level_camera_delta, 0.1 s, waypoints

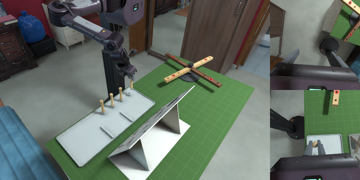R -24 616 801, 27 91 32, 76 0 -65, 16. L 394 400 1461, 0 100 0, -49 0 -87, 110. Base. Camera 761, 0 67 75, 100 0 0

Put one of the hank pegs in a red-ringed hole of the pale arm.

R562484519500498499484 L501500501 B500500500
